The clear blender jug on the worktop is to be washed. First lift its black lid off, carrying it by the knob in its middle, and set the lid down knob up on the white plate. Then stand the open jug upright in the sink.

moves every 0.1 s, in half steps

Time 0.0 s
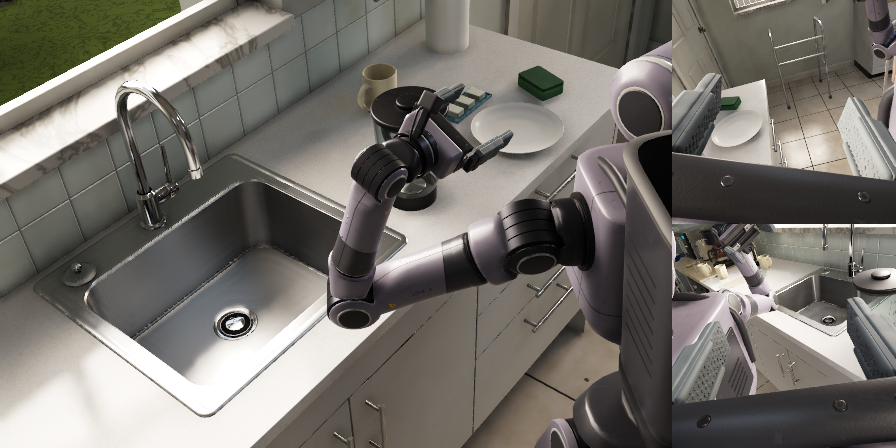C540 R626674549402507481481502598094e708736554 L539676516573508568560539431094e485742489

hold
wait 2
L499498504498502499500
L500498506e500498508
L500498508495502497500e499496513
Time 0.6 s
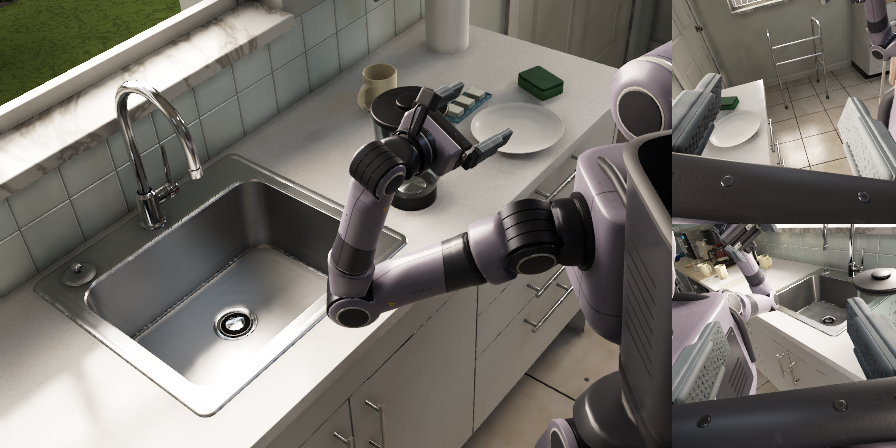C540 R626674549402507481481502598094e708736554 L539676517574508567560538429094e485741490

L500498510495504495500e501496512
L499496513493504496500e500496515
L500496515491504496500e499492519
L502496516491504496500e499492519
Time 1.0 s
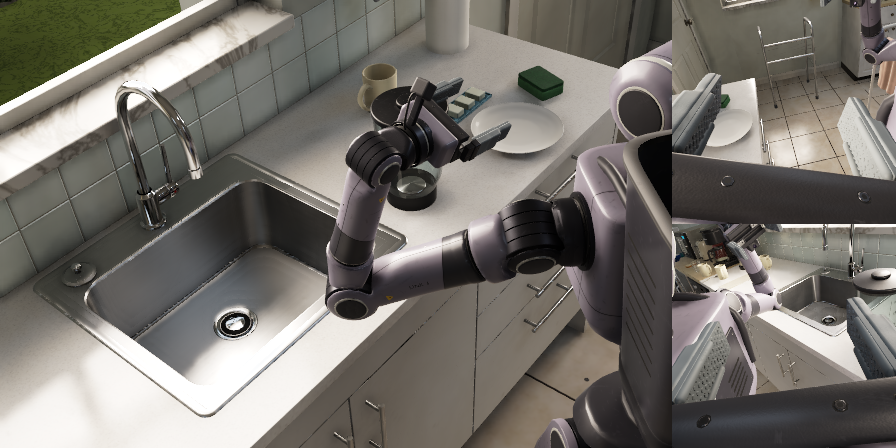C540 R626674549402507481481502598094e708736554 L539675520576510564559531425094e485740493

L503496520488506495500e499492521
L501496522488506495500e500490523
L502496526486506495500e500488525
L505494528484506496500e501484527
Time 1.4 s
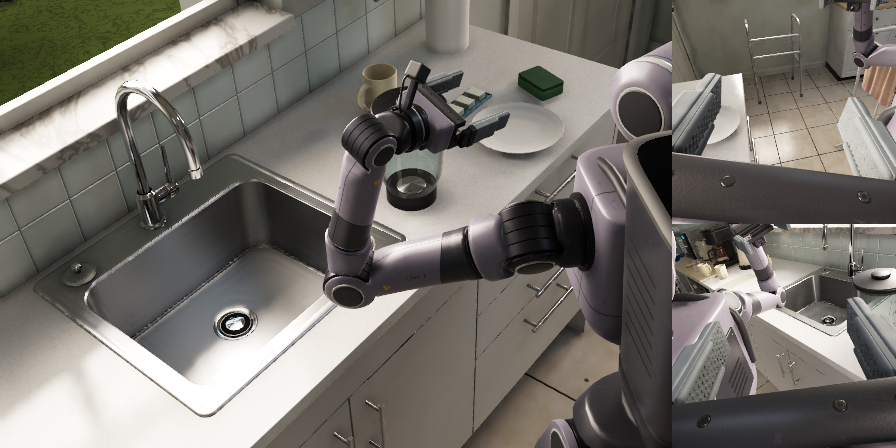C540 R626674549402507481481502598094e708736554 L539674525579513559556522420094e485738498

L510494531483506498500e499480529
L510496532483504498500e500480531
L511498534481504499500e499480529
L513498536479504499500e501478529
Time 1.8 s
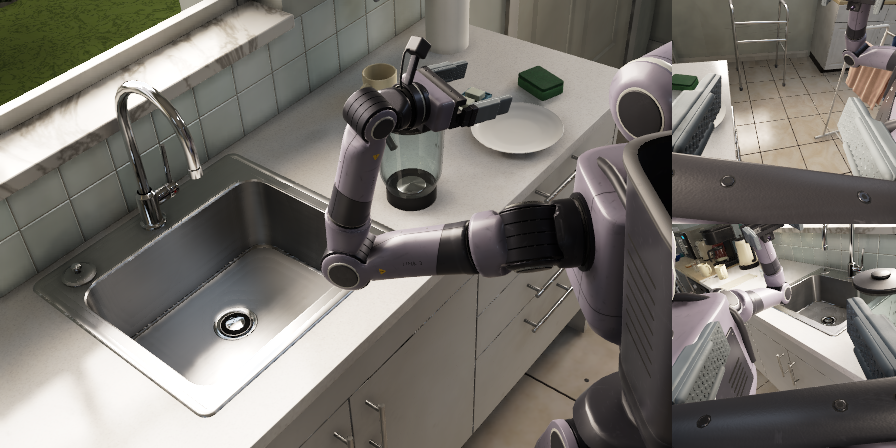C540 R626674549402507481481502598094e708736554 L542673532582520554553510416094e485734504

L516498539477502500500e501474529
L518500541478500501500e501472531
L519502543476500502500e501474527
L519502543476498504500e502468526
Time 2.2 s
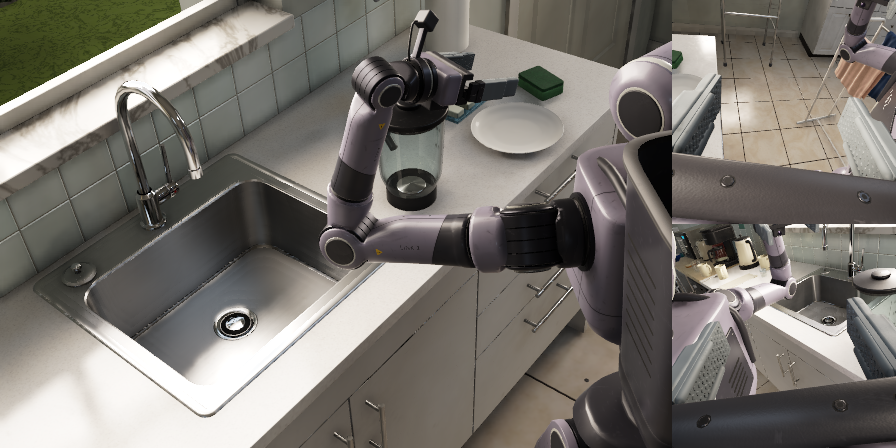C540 R626674549402507481481502598094e708736554 L546673541582530549552496415094e485728510

L521504544475496506500e503466528
L522508546475494506500e504464526
L522510546475492508500e504464524
L519512545476490510500e502460518
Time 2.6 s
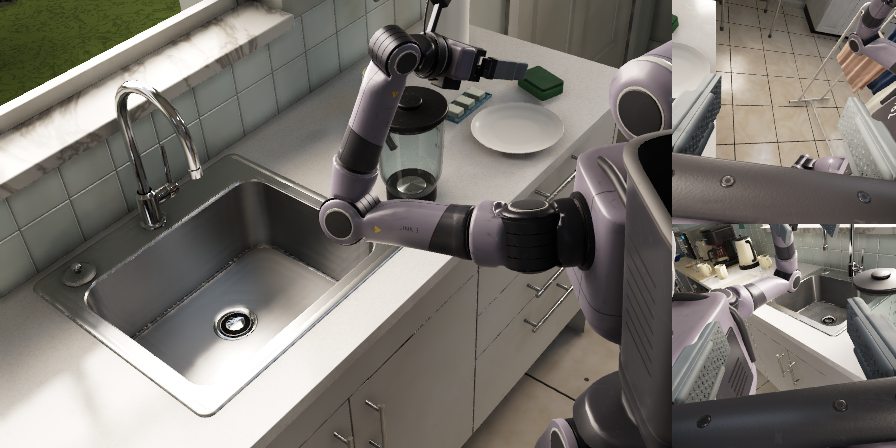C540 R626674549402507481481502598094e708736554 L551675550577544546557484419094e486720516

L516514546476486510500e501460512
L514516546474484511500e503456514
L509520545474482513500e503456512
Re502500500 L505520544477480514500e504458507
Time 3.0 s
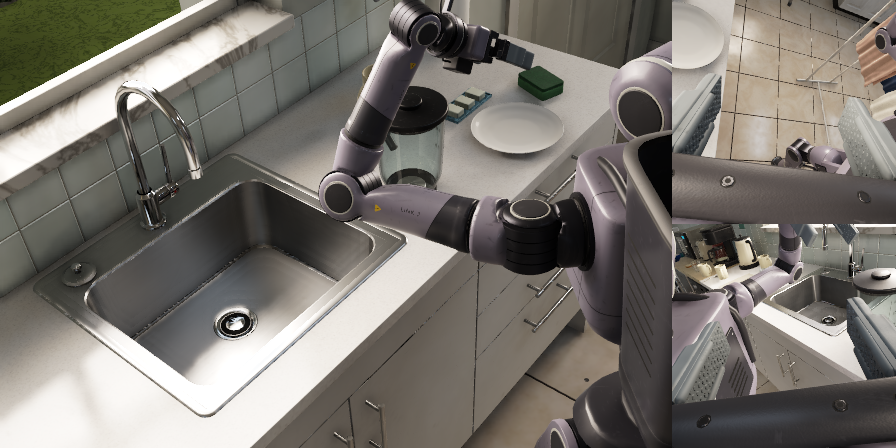C540 R626674549402507481481502598094e708736554 L553679560567560544568475431094e487711519

L501522545479476514500e502456501
L494522543479476514500e502458500
L488522542481474515500e504460501
L483524539483472515500e503462497
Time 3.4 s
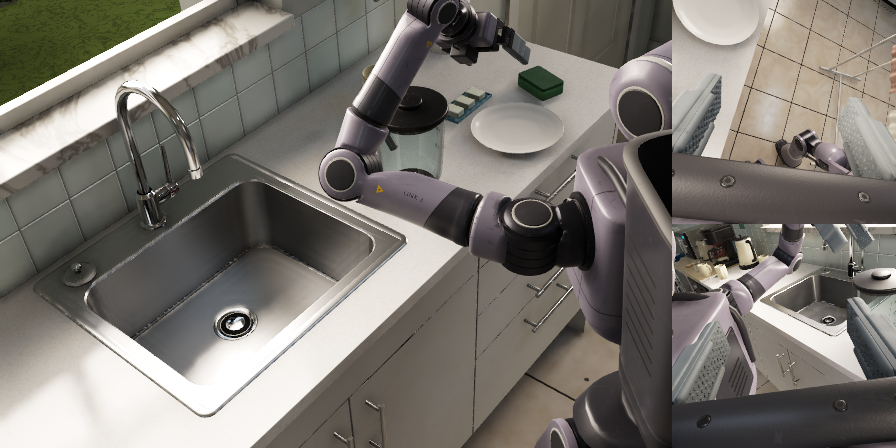C540 R626674549402507481481502598094e709736554 L552684569551573545582474448094e487702519

L478522536483470515500e502462493
L471520534485468514500e502462491
L467520531487468514500e501464487
L462518528487468514500e500466485
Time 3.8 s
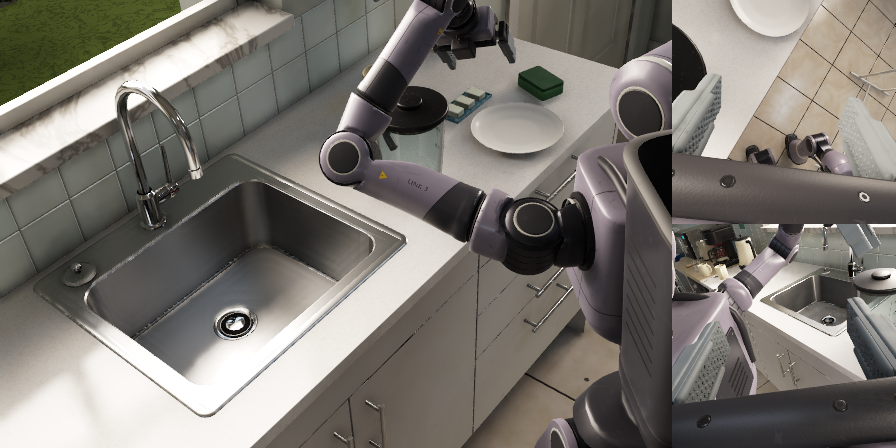C540 R626674549402507481481502598094e709736554 L546688576532583546594479472094e488694518

L457516525489468513500e503466487
L456514523491470513500e503470487
L453512520493470512500e503472487
L452508516492470510500e503474487
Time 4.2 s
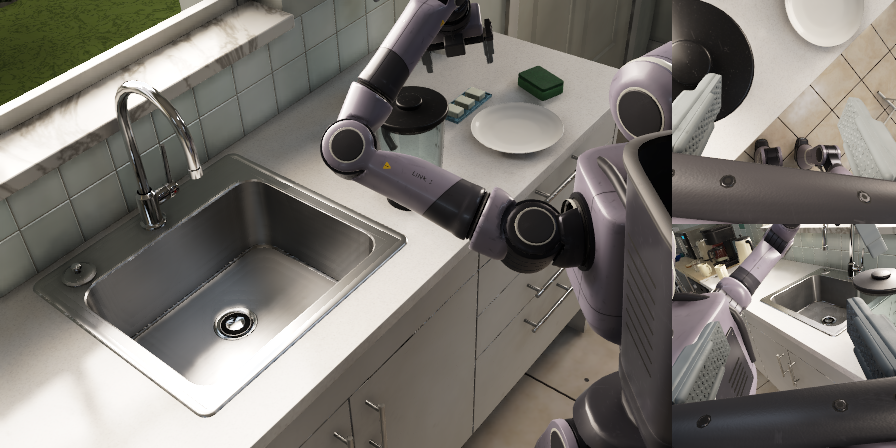C540 R626674549402507481481502598094e709736554 L536691581514588545599487495094e488687515

L452508512494470510500e502476485
L451506510494472510500e502476485
L452504506496474509500e500482485
L456504505496476507500e501484487
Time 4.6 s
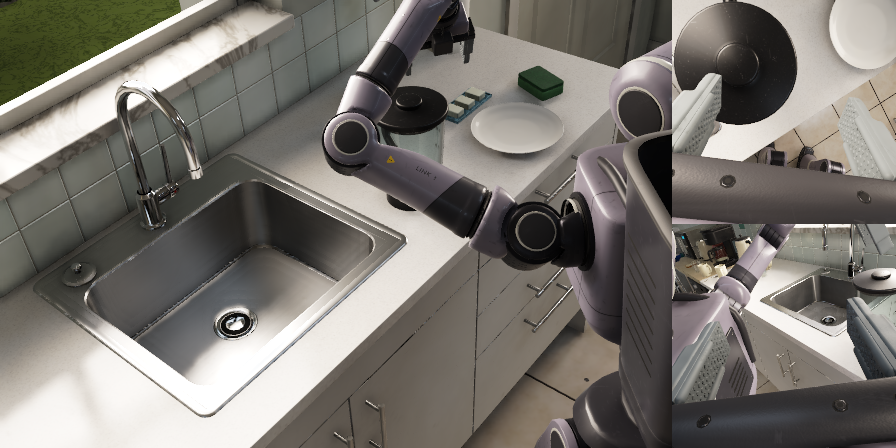C540 R626674549402507481481502598094e709736554 L526692583499590543599494516094e489682512

L459504502498478507500e501486487
L463502501498480507500e501486487
L467502500497482505500e500492490
L471500499499486504500e500492492
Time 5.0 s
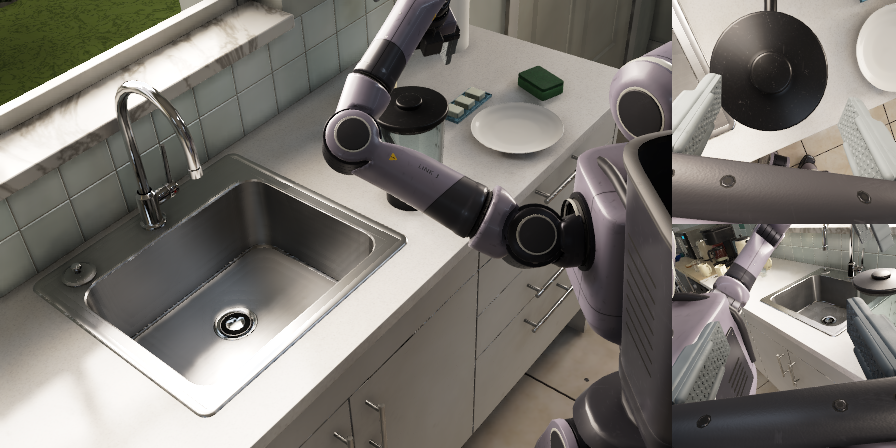C540 R626674549402507481481502598094e709736554 L518693583489591541595498530094e489680509

L475500500499488504500e500492492
L481500499499490502500e500494494
L487500499e501496496
L494500500500496502500
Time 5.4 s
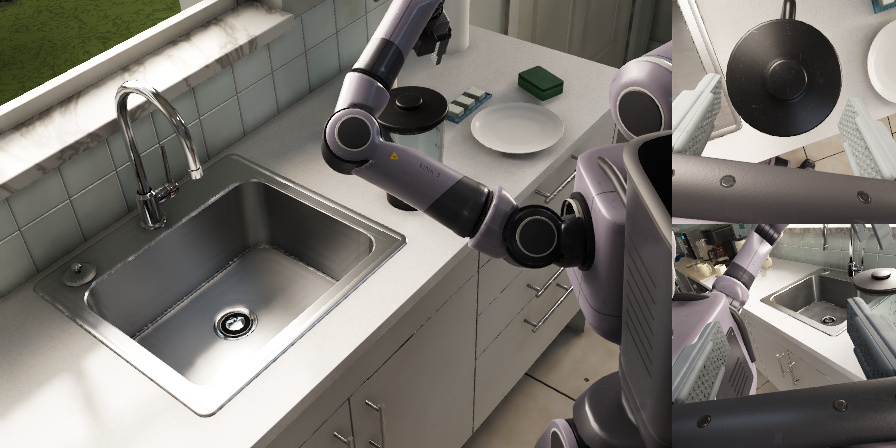C540 R626674549402507481481502598094e709736554 L514693583486591539594500535094e489679508

hold
L500500500500500500500
L500500500
hold
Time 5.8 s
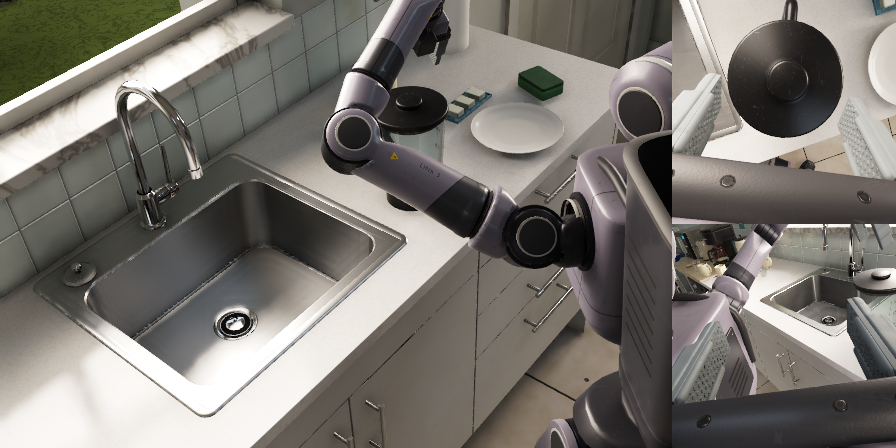C540 R626674549402507481481502598094e709736554 L514693583485591540593500536094e489679508

L500504500500500500492
L500524506
L499548513500500500483
L499564519
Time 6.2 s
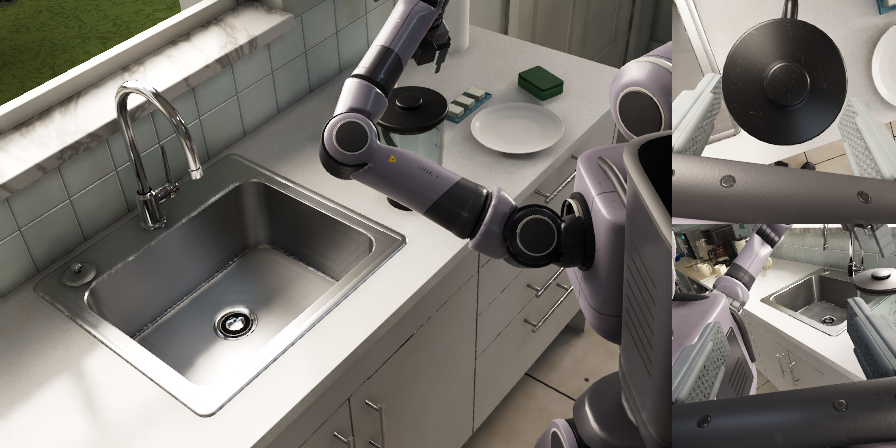C540 R626674549402507481481502598094e709736554 L514700585485591539593500536080e488681508

L499566519500500500478
L500558516
L500550515
L499538513
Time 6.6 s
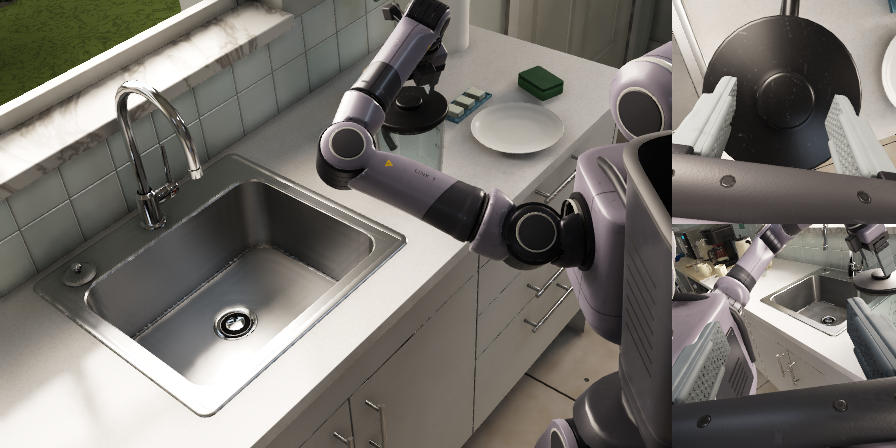C540 R626674549402507481481502598094e709736554 L514711588485591539593500536072e486685509

L499532511
L500518506
L500506502500500500497
hold
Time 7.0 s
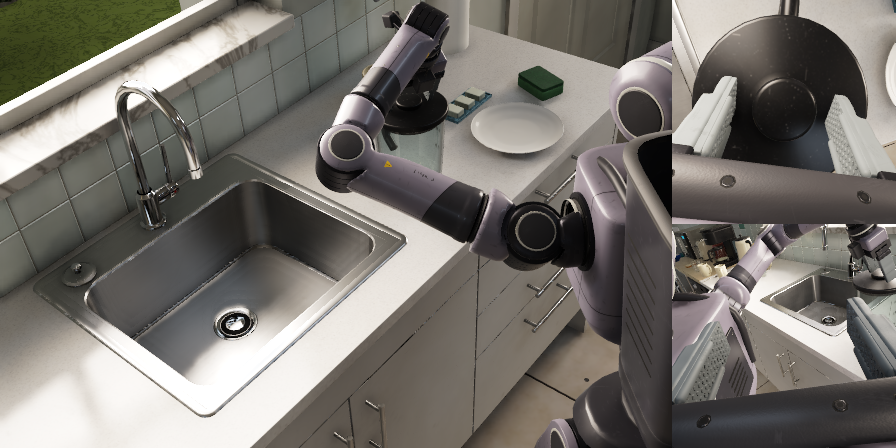C540 R626674549402507481481502598094e709736554 L514715589485591539593500536072e486687509

hold
hold
hold
hold
L500500500500500500460
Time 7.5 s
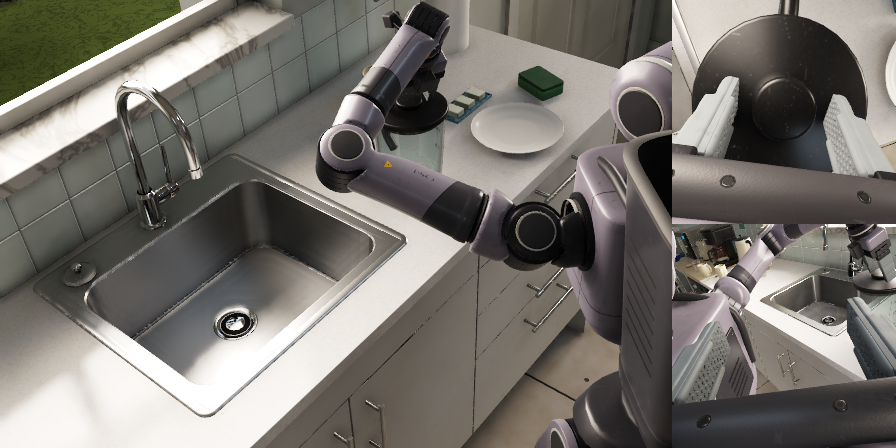C540 R626674549402507481481502598094e709736554 L514715589485591539593500536069e486687509

L500500500500500500460
L500500500500500500490
L500500500500500500490
L500492500500500500490
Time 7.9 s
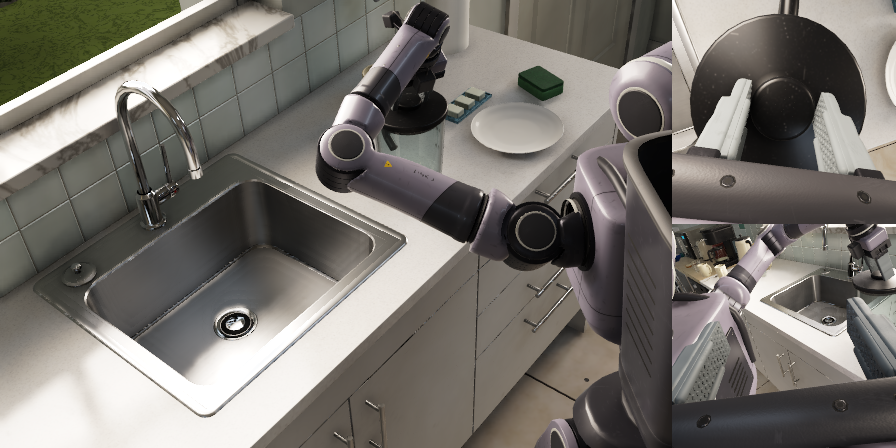C540 R626674549402507481481502598094e709736554 L514715589485591539593500536051e486687509

L500478500
L500462500e509478502
L500452500
L500458500
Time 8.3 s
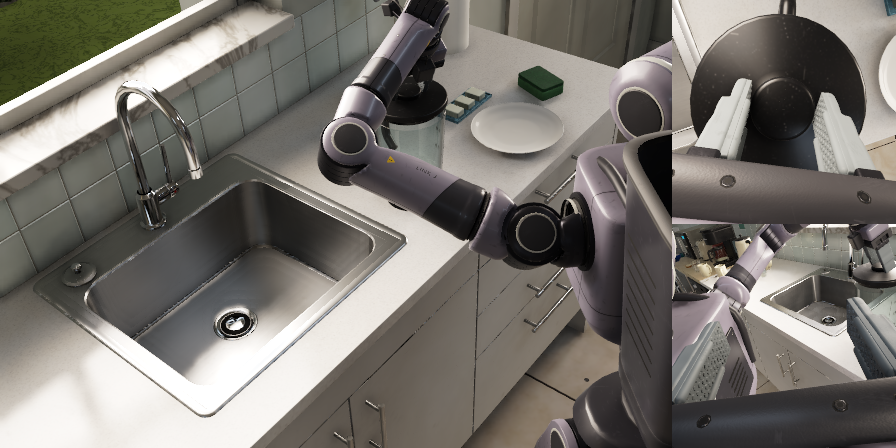C540 R626674549402507481481502598094e709736554 L514708589485591539593500536051e487683509

L500478500
hold
hold
hold
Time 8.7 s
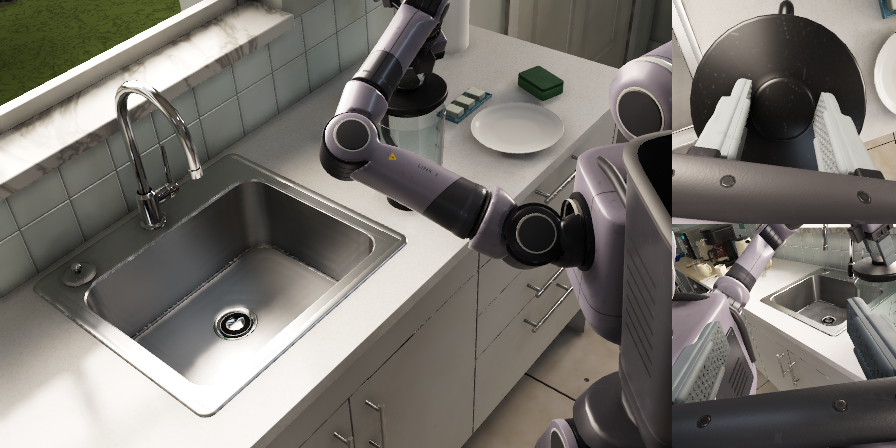C540 R626674549402507481481502598094e709736554 L514705589485591539593500536051e488682510

hold
L520500515500504500500
L541500531500508500500
L559498545500510500500
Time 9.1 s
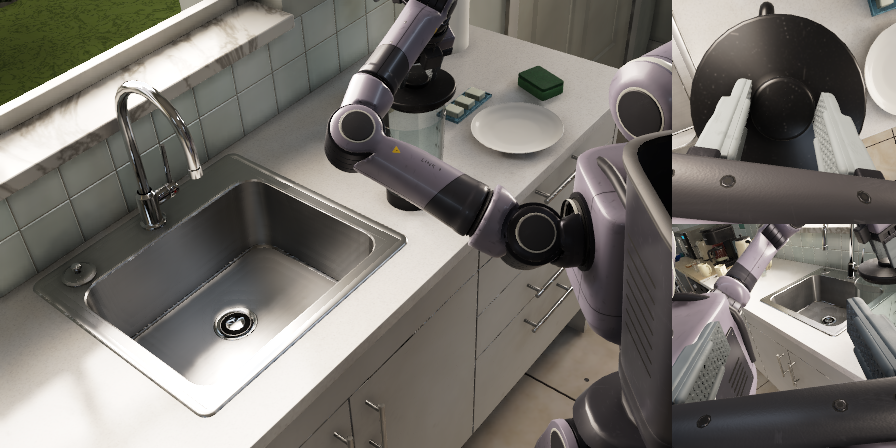C540 R626674549402507481481502598094e709736554 L520705594486591540595500532051e490681513

L569498553500510500500
L577496559502512500500
L582498564502514500500
L584504565500514500500
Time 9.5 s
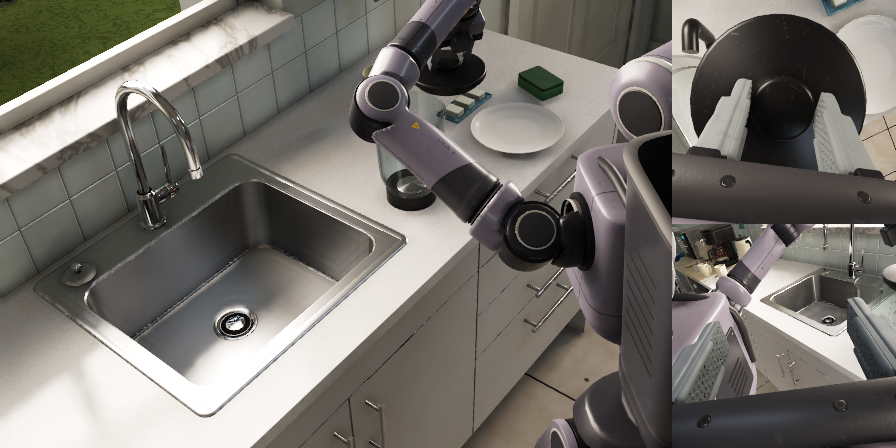C540 R626674549402507481481502598094e709736554 L536705606490591541597500523051e500677525

L582510564500514500500e564486558
L580520562502514500500
L577528559502516501500
L574542556502516501500
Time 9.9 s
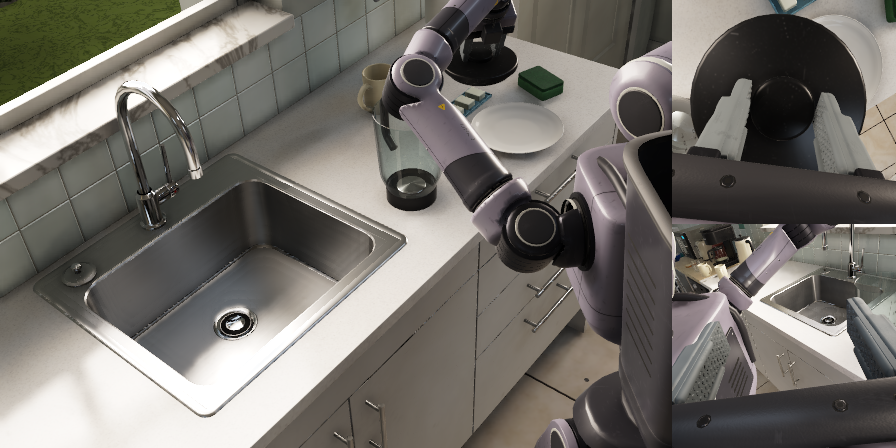C540 R626674549402507481481502598094e709736554 L553710619494591542599500513051e514676538

L569552555502516500500
L562566550500516500500
L556574544500518500500
L548584535502516500500
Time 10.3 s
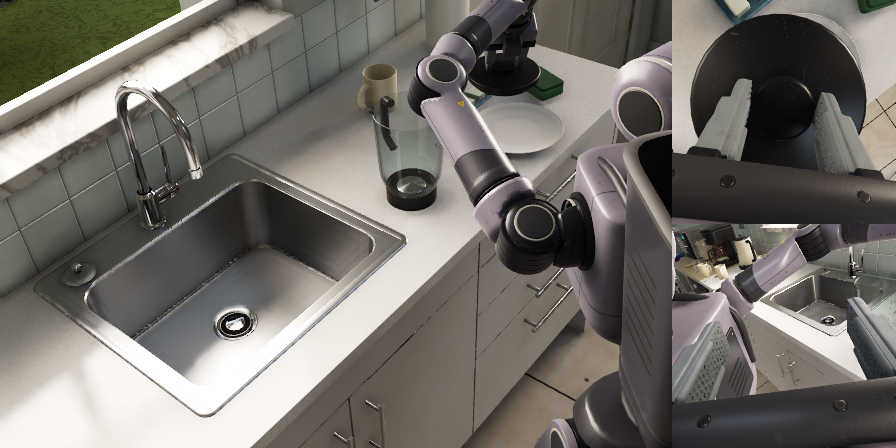C540 R626674549402507481481502598094e709736554 L567725629500591542600500500051e524682547

L539588531502514500500
L531594525500514500500
L526594520500514500500
L520586515502512500500
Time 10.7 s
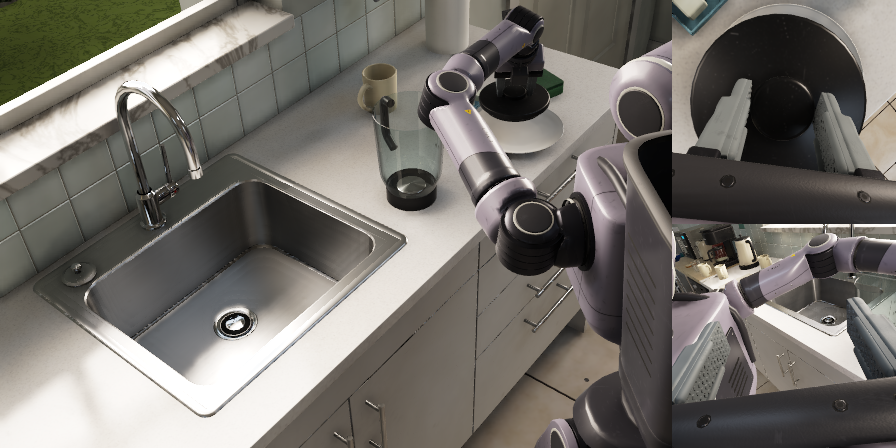C540 R626674549402507481481502598094e709736554 L573744634504591542600500490051e529692552

L517572512502510500500
L513556511500508500500
L510542508500506500500
L505522505
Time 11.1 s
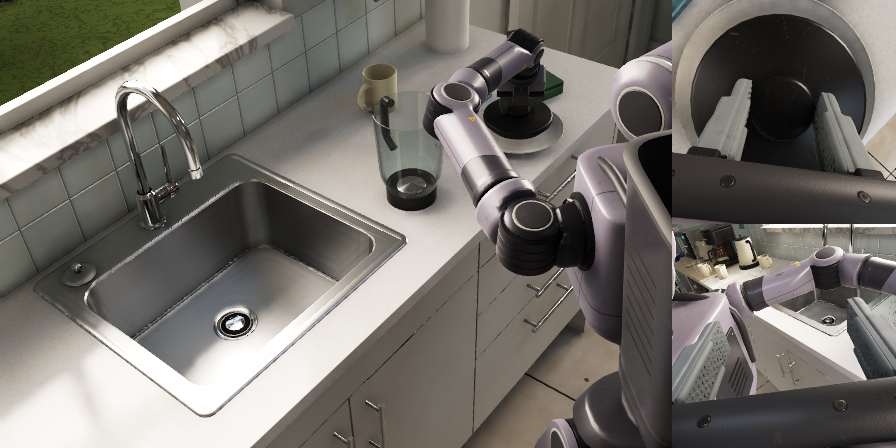C540 R626674549402507481481502598094e709736554 L576756636506591542599500485051e531699554

hold
L500500500
hold
hold
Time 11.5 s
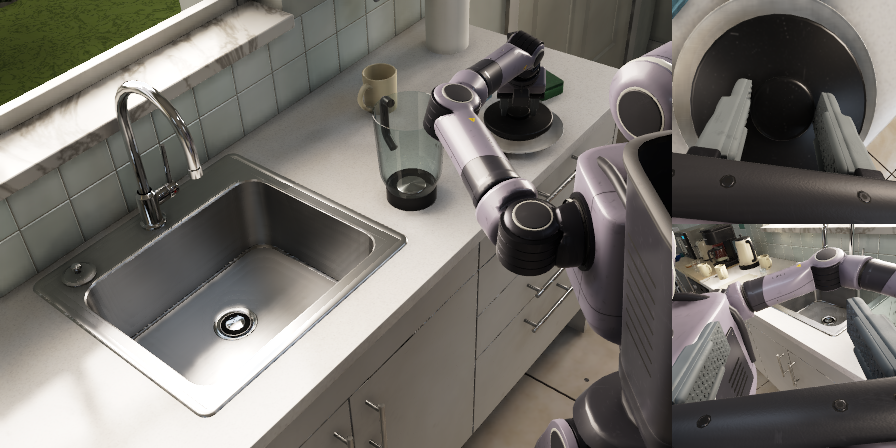C540 R626674549402507481481502598094e709736554 L576756636506591542599500485051e531700554

L500508500
L499516502
L499520504
L501518504
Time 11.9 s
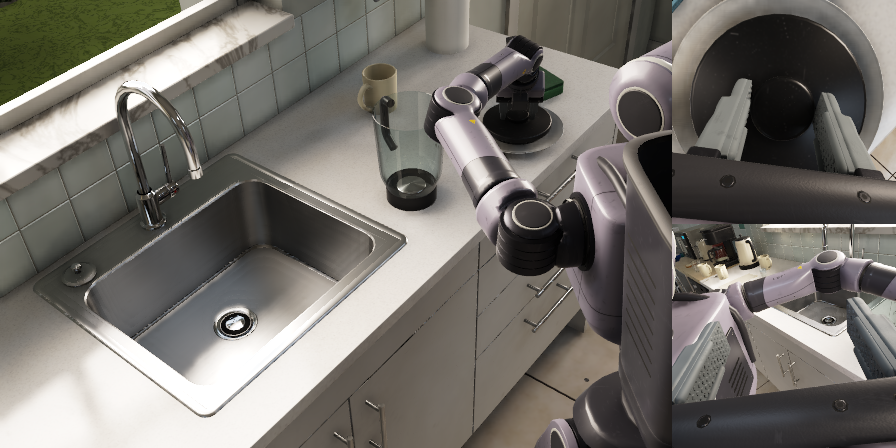C540 R626674549402507481481502598094e709736554 L576759637506591542599500485051e531701554

L500516502
L500512500
L498506500
hold
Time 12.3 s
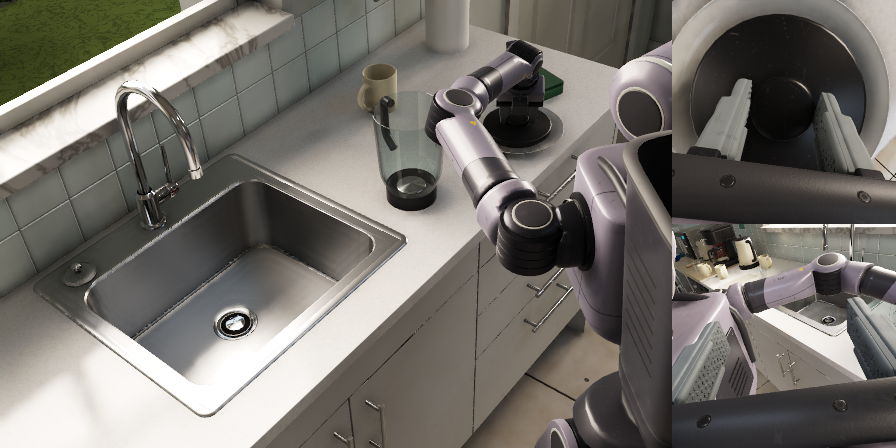C540 R626674549402507481481502598094e709736554 L576762637506591542599500485051e532703555

hold
L500500500
hold
L500502500
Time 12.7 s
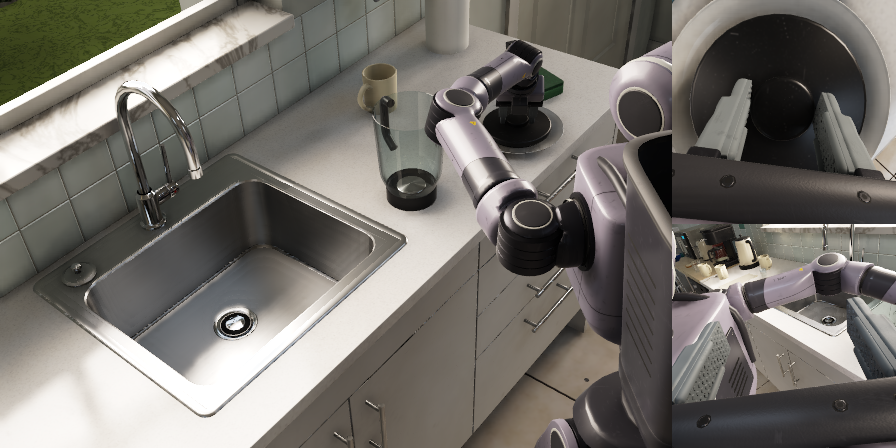C540 R626674549402507481481502598094e709736554 L576762637506591542599500485051e532703555

L500506500
L500508500
L500500500
hold
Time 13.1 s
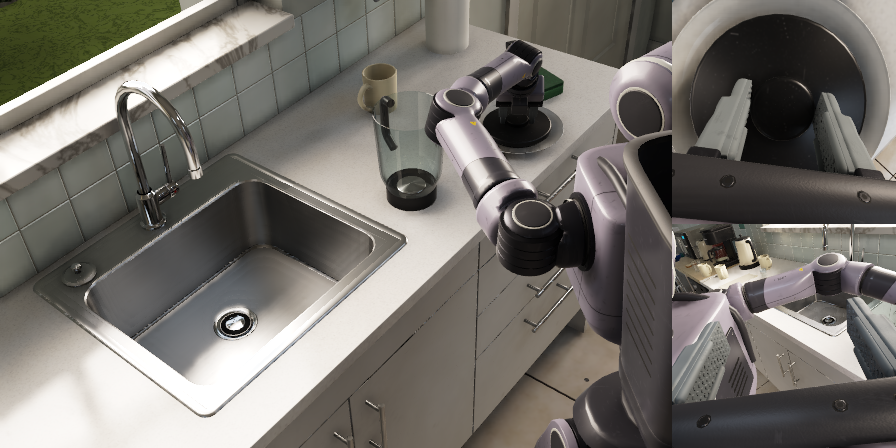C540 R626674549402507481481502598094e709736554 L576762637507591542599500485051e532703555

hold
hold
hold
hold
L500500500500500500519
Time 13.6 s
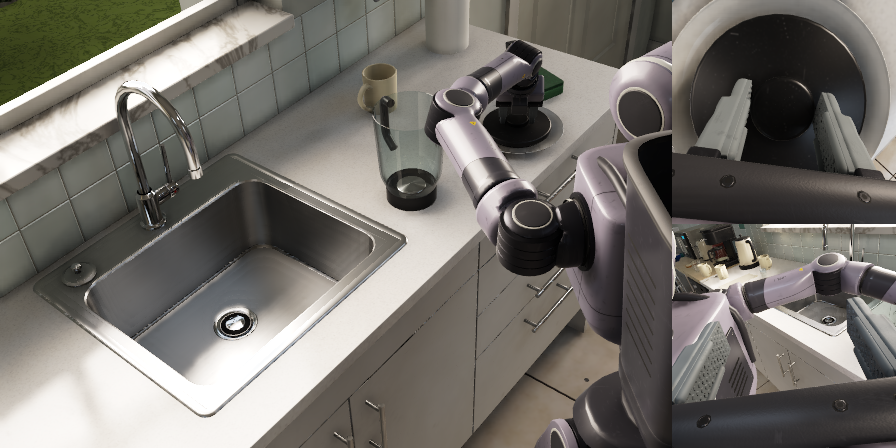C540 R626674549402507481481502598094e709736554 L576762637507591542599500485051e532703555

hold
hold
hold
L500488500
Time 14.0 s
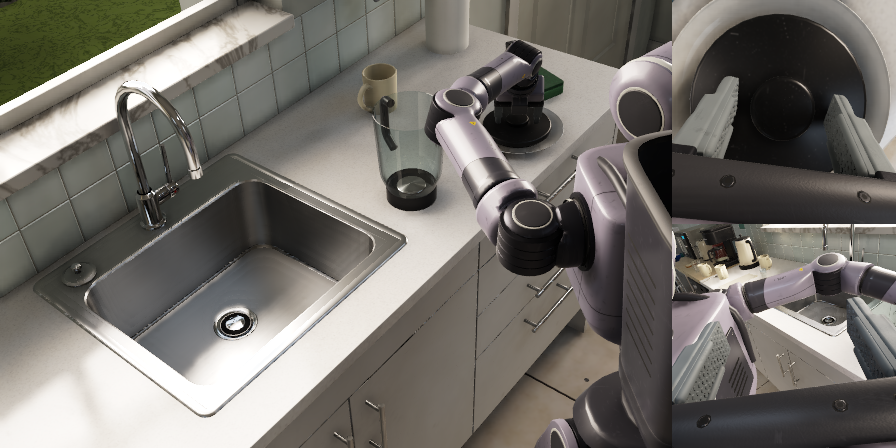C540 R626674549402507481481502598094e709736554 L576762637507591542599500485070e532703555

L500468500
L500444500
L500426500500496500500
L500414500500490500497
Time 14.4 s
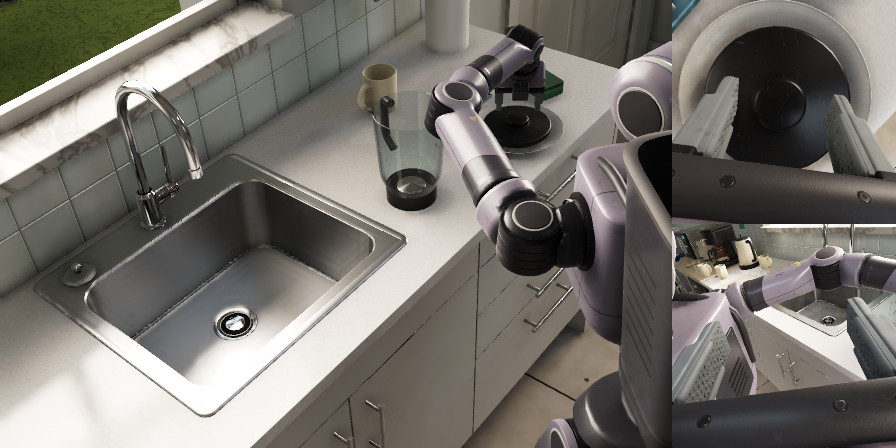C540 R626674549402507481481502598094e709736554 L576751637506591542599500486070e532698554

L500404500500488500500
L500398498500486498500
L498396499500486498500
L495396495500486498500
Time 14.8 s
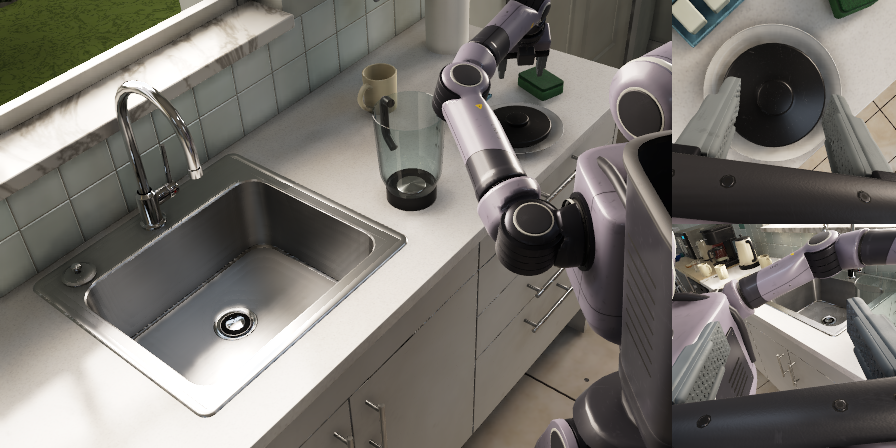C540 R626674549402507481481502598094e709736554 L575730637503591542600499496067e536688553

L485400489500484500500
L469414475500484500497
L447430460501482498500
L429456446501482498500
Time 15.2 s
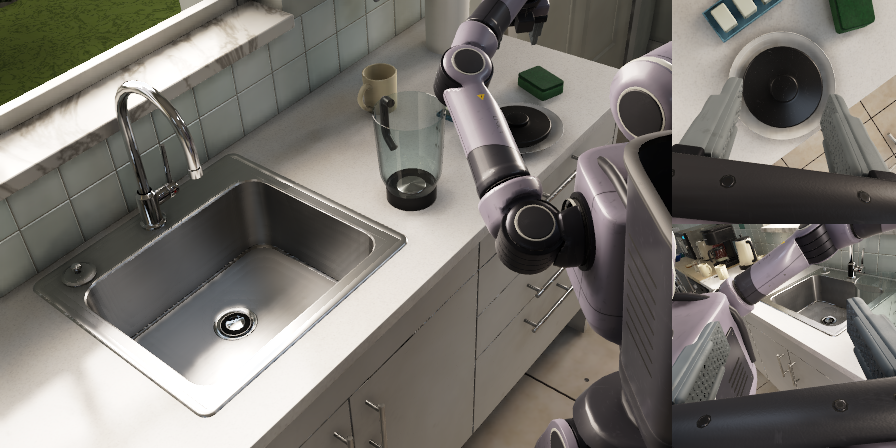C540 R626674549402506481481502598094e709736554 L569711632499590543600498508064e533679549

L420482438500484498500
L417500434498486499497
L415506433500486498500
L415506433500486498500e417500440
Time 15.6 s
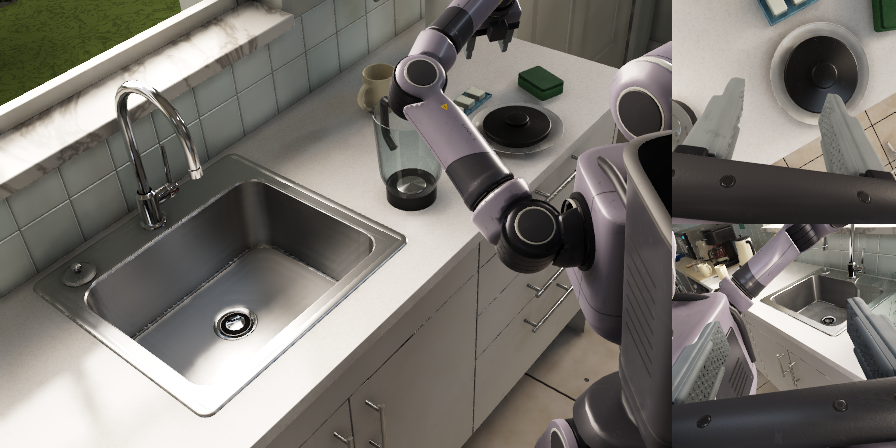C540 R626674549402507481481502598094e709736554 L552709619495590543598496519061e513678538

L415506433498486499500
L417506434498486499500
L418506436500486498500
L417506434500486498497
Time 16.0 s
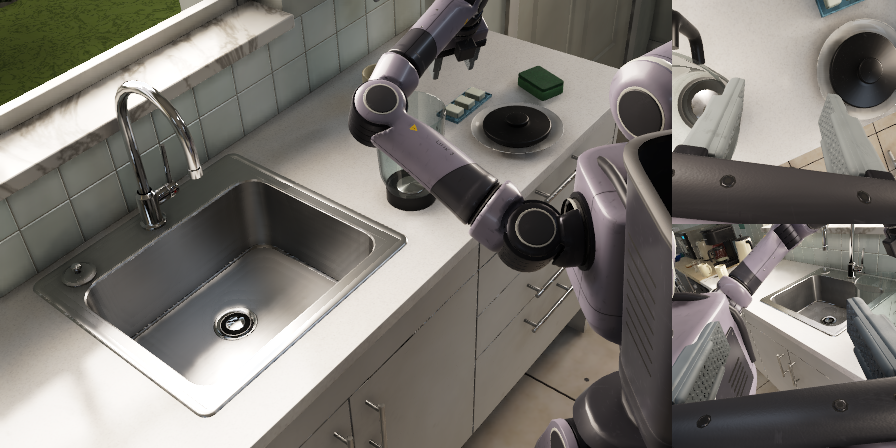C540 R626674549402507481481502598094e709736554 L534710605492590542595495529061e498680525

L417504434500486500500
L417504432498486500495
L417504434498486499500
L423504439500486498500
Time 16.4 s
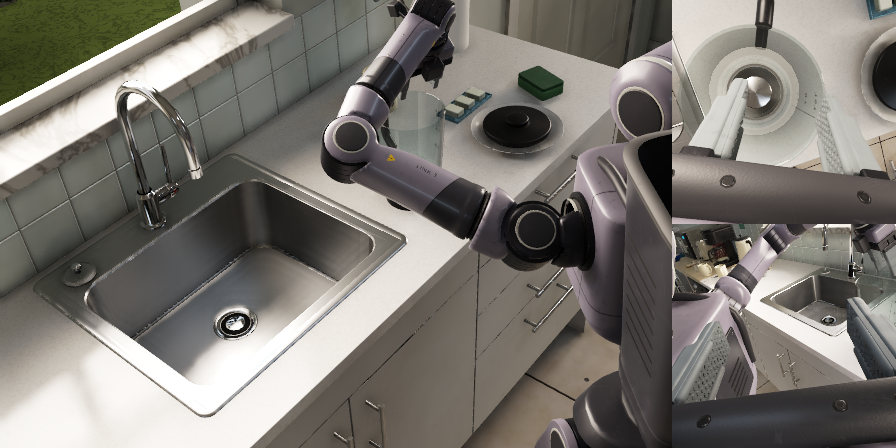C540 R626674549402507481481502598094e709736554 L516710591488590541592494539056e487686511

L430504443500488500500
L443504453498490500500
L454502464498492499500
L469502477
